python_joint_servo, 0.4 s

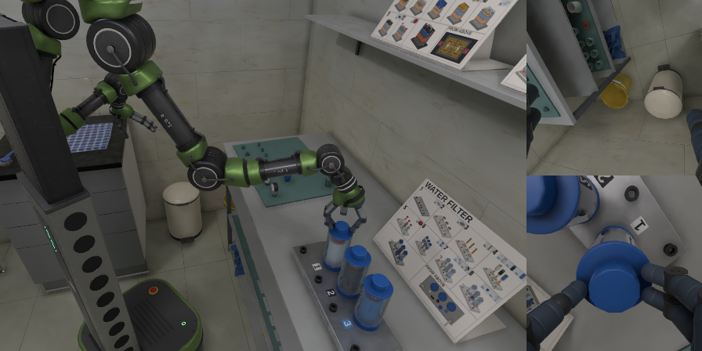R joints 50 22 83 -11 -66 -164, 446 -682 204, 0 -1 -100, -43 90 -1, 48, tips 0 -34 146, 12 32 147, -12 32 146. L joints 6 -32 144 -23 -109 -64, 301 254 236, 40 -17 -90, -51 78 -37, 126, tips 0 75 145, 12 -74 147, -12 -74 147. Torso joints 828. Base. Camera -281 -987 883, 62 55 -56, 68 -73 4
right.servo_j([0.867, 0.387, 1.444, -0.188, -1.148, -2.862])
right.gripper.move(0.048)
right.move_thumb(0.000, -0.034, 0.146)
right.move_index(0.012, 0.032, 0.147)
right.move_middle(-0.012, 0.032, 0.146)
left.servo_j([0.106, -0.556, 2.508, -0.401, -1.899, -1.110])
left.gripper.move(0.126)
left.move_thumb(0.000, 0.075, 0.145)
left.move_index(0.012, -0.074, 0.147)
left.move_middle(-0.012, -0.074, 0.147)
torso.move(0.828)
base.move(0.000, 0.000, 0.000)

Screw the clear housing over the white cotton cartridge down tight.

right.servo_j([0.866, 0.387, 1.443, -0.195, -1.150, -2.852])
right.gripper.move(0.024)
right.move_thumb(0.000, -0.026, 0.146)
right.move_index(0.012, 0.025, 0.147)
right.move_middle(-0.012, 0.026, 0.147)
